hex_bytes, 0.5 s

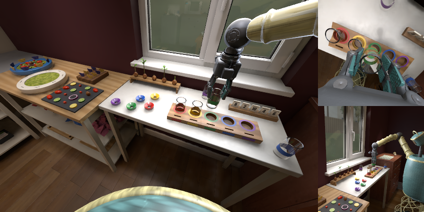R 258 321 450, -1 100 0, 97 1 -23, 50. Base. Camera 1297, 0 67 75, 100 0 0

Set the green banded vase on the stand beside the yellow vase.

7E98D1AAD8008008009A9800800800
